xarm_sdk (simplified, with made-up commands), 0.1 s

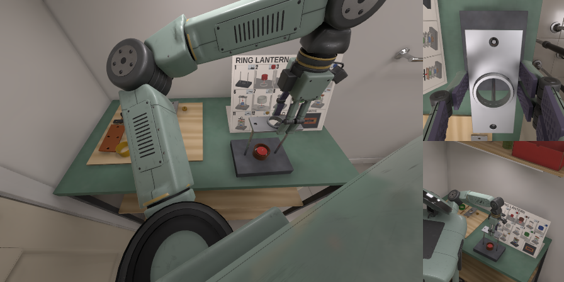R 393 -343 206, 0 0 -100, -92 39 0, 58. Base. Head -27 52. Camera 223 -34 481, 55 -28 -79, -45 -89 0
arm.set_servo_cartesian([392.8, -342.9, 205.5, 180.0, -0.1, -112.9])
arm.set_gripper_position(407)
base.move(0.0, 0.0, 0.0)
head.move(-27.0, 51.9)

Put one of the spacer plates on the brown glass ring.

arm.set_servo_cartesian([392.8, -342.9, 200.5, 180.0, -0.1, -112.9])
arm.set_gripper_position(331)
base.move(-0.2, -0.1, 0.0)
